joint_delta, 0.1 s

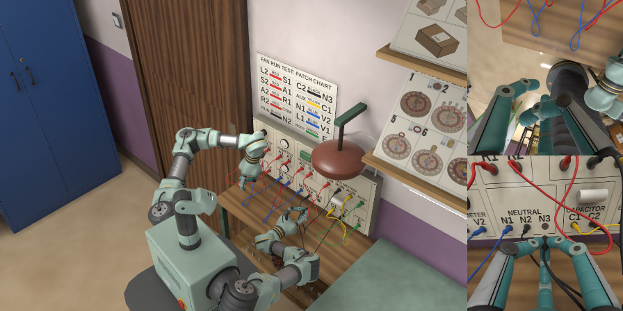R joints 65 -4 -111 78 8 -104 -92, 625 115 92, 99 10 0, 9 -84 -54, 6, tips 0 -11 146, 9 6 147, -9 5 146. L joints 105 47 -95 103 -127 133 -34, 456 289 229, -13 16 -98, 74 -64 -20, 29, tips 0 -29 102, 17 -9 147, -17 -9 146. Torso joints 349. Base. Camera -363 -879 1551, 43 65 -63, 80 -59 -7

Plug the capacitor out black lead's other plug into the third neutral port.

R524476471417499579513513t500523486i471483476m527484478 L498519493474511537544501t500500500i500500500m499500499 B500500500
